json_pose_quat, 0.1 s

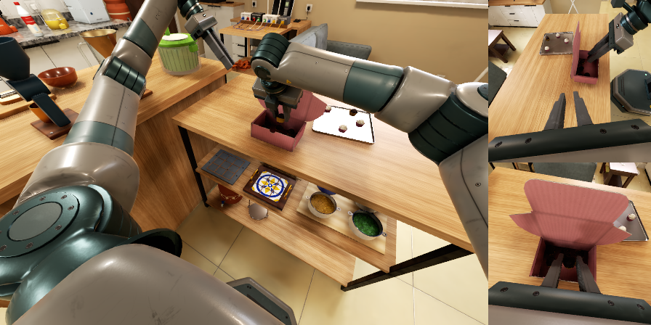R 641 226 101, 55 1 -84, 3 -100 0, 32. L 679 470 214, 20 -58 -79, -94 -33 0, 20. Base. Camera 122 47 442, 57 37 -74, 54 -84 0
{"right": {"position": [0.641, 0.226, 0.101], "rotation": [0.002, -0.958, -0.012, -0.286], "gripper": 0.032}, "left": {"position": [0.679, 0.470, 0.214], "rotation": [0.189, 0.771, -0.546, 0.266], "gripper": 0.020}, "base": [0.000, 0.000, 0.000]}

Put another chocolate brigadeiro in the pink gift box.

{"right": {"position": [0.641, 0.228, 0.100], "rotation": [0.004, -0.958, -0.013, -0.287], "gripper": 0.030}, "left": {"position": [0.679, 0.469, 0.214]}}
